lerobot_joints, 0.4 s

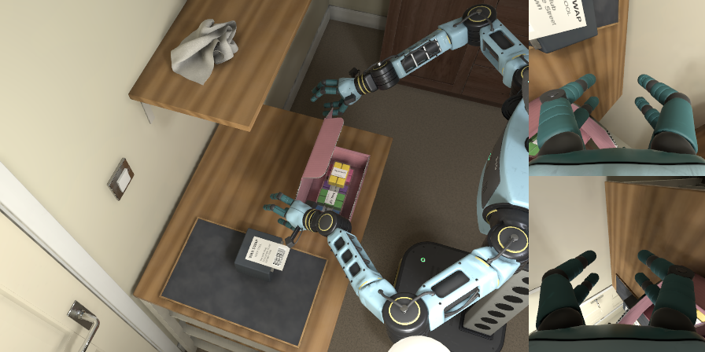R joints 78 61 -95 107 32 -34 -110, 623 -208 190, 79 25 -55, -57 0 -82, 54, tips 19 -35 131, 19 35 131, -19 35 131, -19 -35 131. L joints 86 58 -105 106 -150 33 76, 626 195 191, 79 -26 -55, 57 -1 82, 55, tips 18 35 131, 19 -36 131, -19 -35 131, -19 35 131. Torso joints 753. Base. Camera 348 803 1517, 23 -45 -86, -94 -34 -7
{"right_j1.pos": 78.1, "right_j2.pos": 60.8, "right_j3.pos": -95.0, "right_j4.pos": 106.7, "right_j5.pos": 32.0, "right_j6.pos": -34.0, "right_j7.pos": -110.2, "right_grip.pos": 48, "right_thumb_x.pos": 18.6, "right_thumb_y.pos": -34.8, "right_thumb_z.pos": 130.7, "right_index_x.pos": 18.6, "right_index_y.pos": 35.4, "right_index_z.pos": 130.9, "right_middle_x.pos": -18.6, "right_middle_y.pos": 35.0, "right_middle_z.pos": 130.7, "right_ring_x.pos": -18.6, "right_ring_y.pos": -35.3, "right_ring_z.pos": 130.9, "left_j1.pos": 86.3, "left_j2.pos": 58.1, "left_j3.pos": -104.6, "left_j4.pos": 106.0, "left_j5.pos": -149.9, "left_j6.pos": 32.7, "left_j7.pos": 75.8, "left_grip.pos": 49, "left_thumb_x.pos": 18.4, "left_thumb_y.pos": 35.2, "left_thumb_z.pos": 131.3, "left_index_x.pos": 18.6, "left_index_y.pos": -35.7, "left_index_z.pos": 131.2, "left_middle_x.pos": -18.6, "left_middle_y.pos": -35.1, "left_middle_z.pos": 131.4, "left_ring_x.pos": -18.6, "left_ring_y.pos": 35.4, "left_ring_z.pos": 131.1, "t1.pos": 752.8, "forward.pos": 0.0, "left.pos": 0.0, "turn_left.pos": 0.0}

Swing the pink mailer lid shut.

{"right_j1.pos": 72.4, "right_j2.pos": 58.5, "right_j3.pos": -90.6, "right_j4.pos": 118.2, "right_j5.pos": 17.8, "right_j6.pos": -58.8, "right_j7.pos": -89.9, "right_grip.pos": 56, "right_thumb_x.pos": 18.6, "right_thumb_y.pos": -40.8, "right_thumb_z.pos": 130.7, "right_index_x.pos": 18.6, "right_index_y.pos": 41.3, "right_index_z.pos": 130.9, "right_middle_x.pos": -18.6, "right_middle_y.pos": 41.9, "right_middle_z.pos": 130.7, "right_ring_x.pos": -18.6, "right_ring_y.pos": -41.3, "right_ring_z.pos": 130.9, "left_j1.pos": 80.1, "left_j2.pos": 56.0, "left_j3.pos": -98.8, "left_j4.pos": 117.3, "left_j5.pos": -161.5, "left_j6.pos": 58.4, "left_j7.pos": 94.0, "left_grip.pos": 56, "left_thumb_x.pos": 18.4, "left_thumb_y.pos": 41.1, "left_thumb_z.pos": 131.3, "left_index_x.pos": 18.6, "left_index_y.pos": -41.7, "left_index_z.pos": 131.2, "left_middle_x.pos": -18.6, "left_middle_y.pos": -41.1, "left_middle_z.pos": 131.4, "left_ring_x.pos": -18.6, "left_ring_y.pos": 41.4, "left_ring_z.pos": 131.1, "t1.pos": 752.8, "forward.pos": 0.1, "left.pos": -0.1, "turn_left.pos": 0.0}
